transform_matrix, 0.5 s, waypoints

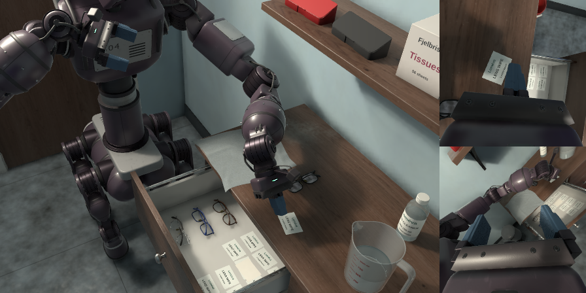R 469 -60 1255, 43 82 -38, 80 -54 -27, 94. L 878 178 912, 67 0 -74, 0 -100 -1, 0. Camera 1466 -337 1826, -65 36 -67, 48 88 1
right matrix: 0.429 0.797 0.426 0.469 0.191 -0.541 0.819 -0.060 0.883 -0.270 -0.384 1.255; gripper: 0.094
left matrix: 0.738 -0.001 0.675 0.878 -0.005 -1.000 0.004 0.178 0.674 -0.006 -0.738 0.912; gripper: 0.000

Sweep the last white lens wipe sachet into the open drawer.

right matrix: 0.429 0.797 0.426 0.469 0.191 -0.540 0.819 -0.061 0.883 -0.270 -0.384 1.255
left matrix: 0.719 -0.001 0.695 0.893 -0.006 -1.000 0.005 0.215 0.695 -0.008 -0.719 0.912
